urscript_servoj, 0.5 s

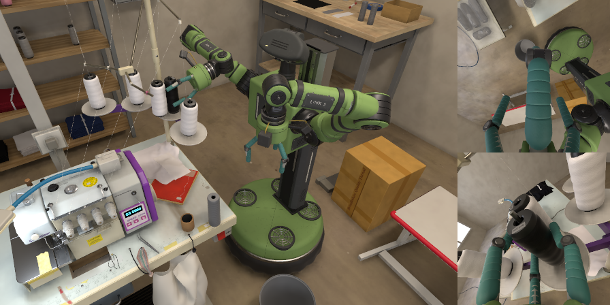R joints 136 39 -93 131 59 -89 -86, 488 -101 1075, 97 0 -25, 0 -100 -2, 62. L joints -11 134 38 96 137 -102 31, 373 296 1012, 0 0 -100, 0 -100 0, 102. Torso joints 490. Camera 841 795 1621, -42 -63 -65, -83 55 0
servoj([2.3821, 0.6833, -1.6311, 2.2915, 1.0289, -1.5452, -1.4963]) # right
rq_move(100) # right
servoj([-0.1884, 2.3399, 0.6657, 1.6835, 2.3850, -1.7814, 0.5467]) # left
rq_move(0) # left
set_torso([0.490])

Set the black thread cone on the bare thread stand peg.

servoj([2.3824, 0.6837, -1.6307, 2.2885, 1.0308, -1.5437, -1.4999]) # right
rq_move(64) # right
servoj([-0.1884, 2.3406, 0.6661, 1.6821, 2.3856, -1.7824, 0.5463]) # left
